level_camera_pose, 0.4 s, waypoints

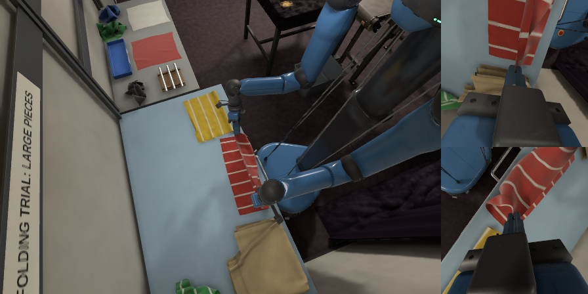R 47 915 490, 8 87 -49, -30 -44 -84, 3. L 133 914 143, -5 100 -1, 97 5 25, 3. Base. Camera 1826, -4 91 41, 100 4 0
R512729373508587451470456416003 L533729286495600499597505525003 B500500500

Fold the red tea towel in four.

R507734371513588454472459413002 L528734284501600500597499525000
